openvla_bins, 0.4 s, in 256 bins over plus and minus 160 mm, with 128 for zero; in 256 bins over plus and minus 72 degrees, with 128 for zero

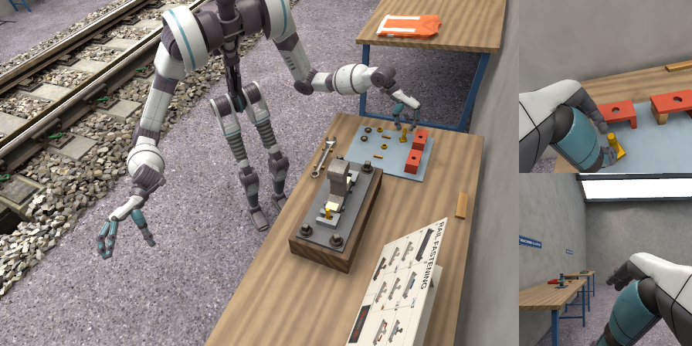R -411 235 1050, 25 96 -14, -70 8 -71, 119, tips 21 -14 152, 30 130 154, 6 130 155. L 657 -208 1487, 7 89 46, -94 -9 32, 14, tips 21 -34 153, 23 -83 155, 9 -54 93. Base. Camera 1112, -17 -68 -71

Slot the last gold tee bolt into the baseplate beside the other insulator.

128 128 128 128 128 128 255 128 128 128 128 128 128 128 128 128 129 142 135 128 129 129 31 128 128 128 128 128 128 128 128 128 128 128 128
